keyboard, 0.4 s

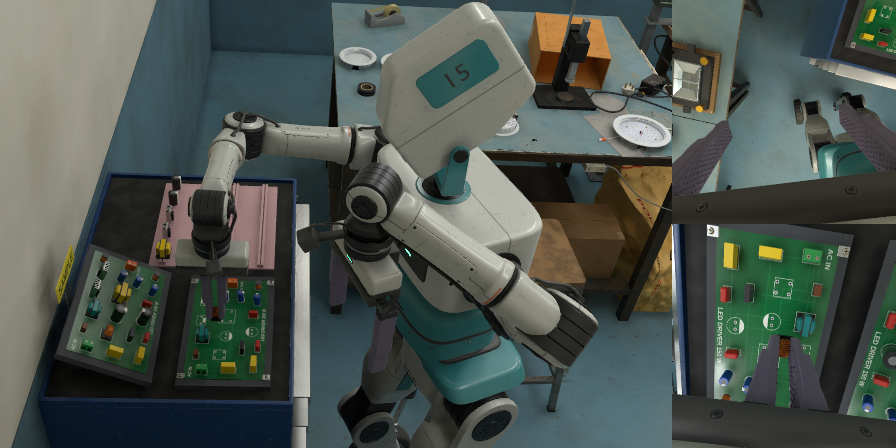R -157 1133 1052, 1 100 1, -100 1 -2, 12. L 89 880 793, 0 100 0, -40 0 92, 128. Base. Camera 1202, 4 65 76, 100 -7 0

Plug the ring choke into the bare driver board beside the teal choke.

R> d9 f21 s54 x12
